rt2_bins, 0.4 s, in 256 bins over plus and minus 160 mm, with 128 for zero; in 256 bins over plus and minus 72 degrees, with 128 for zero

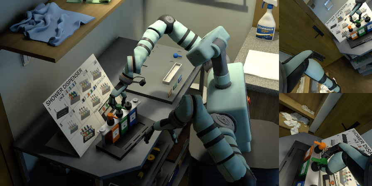R 527 41 168, -6 4 -100, 80 59 -3, 18, tips 13 24 104, 19 54 105, 6 56 105. L 301 384 315, 0 0 -100, -100 0 0, 81, tips 13 10 103, 18 -89 104, 3 -90 105. Base. Camera 203 1411 1329, 13 -78 -61, -99 -15 -2

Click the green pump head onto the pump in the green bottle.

0 128 128 124 129 128 132 243 126 121 133 129 132 130 129 132 130 128 128 128 128 128 128 0 128 128 128 128 128 128 128 128 128 128 128 128
